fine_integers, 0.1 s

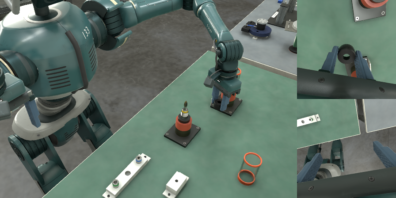R 258 -282 343, 0 0 -100, 0 -100 0, 110. L 453 321 114, 0 0 -100, -91 40 0, 35. Base. Camera 707 -419 767, -46 61 -65, 80 60 0
25756,-28177,34263,-31407,-2,11,11000,45332,32101,11442,-17138,26297,-7,3518,0,0,0

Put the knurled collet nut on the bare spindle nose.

25732,-28195,34292,-31406,-2,5,11000,43240,29394,15042,-18931,25037,-4,2203,2,-2,-1
